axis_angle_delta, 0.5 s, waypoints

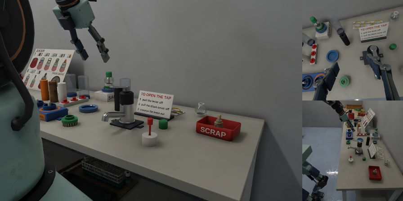R 462 418 263, 54 19 -82, 28 -96 -4, 80. Camera 12 -234 299, 73 63 -25, 66 -76 1

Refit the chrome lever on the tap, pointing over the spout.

position: -0.4 0.3 0.1; rotation: 0.14 -0.95 0.27 0.8
